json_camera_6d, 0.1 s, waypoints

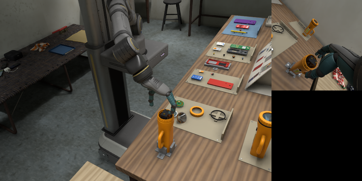R 84 53 733, 10 81 59, 84 25 -49, 61, tips 13 2 105, 18 75 106, 3 75 105. Camera 1460, -8 -80 -59
{"arm": {"position": [0.084, 0.053, 0.733], "rotation": [0.541, -0.536, 0.649, 0.836, 0.254, -0.487], "gripper": 0.061, "thumb": [0.013, 0.002, 0.105], "index": [0.018, 0.075, 0.106], "middle": [0.003, 0.075, 0.105]}}

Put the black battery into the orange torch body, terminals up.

{"arm": {"position": [0.068, 0.047, 0.742], "rotation": [0.540, -0.539, 0.646, 0.835, 0.251, -0.489], "gripper": 0.070, "thumb": [0.013, -0.002, 0.105], "index": [0.017, 0.081, 0.105], "middle": [0.003, 0.080, 0.105]}}
